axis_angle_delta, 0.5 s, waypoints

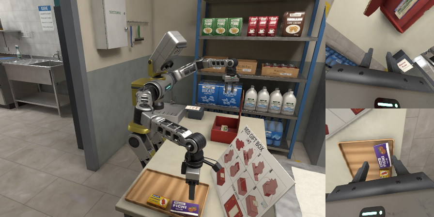R 427 -621 111, 0 1 -100, 13 -99 0, 65. L 487 313 252, 0 -1 -100, -87 -50 0, 38. Base. Camera 543 -1261 700, -32 87 -36, 94 35 0

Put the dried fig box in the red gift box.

right position: 0.1 -0.8 -2.7; rotation: -0.59 0.13 0.80 0.8
left position: 0.0 -0.1 0.0; rotation: 0.09 -0.39 0.92 0.4
base: 0.1 0.0 0.0
